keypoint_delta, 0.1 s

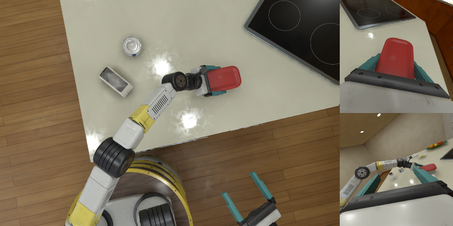R 230 848 -155, -52 7 85, 84 25 49, 110. L 222 1101 251, 78 61 17, 21 0 -98, 97. Camera 2081, 0 100 10, 100 0 0

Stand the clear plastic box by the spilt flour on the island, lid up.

R500500500500500500500500500 L500482500499501505501500496
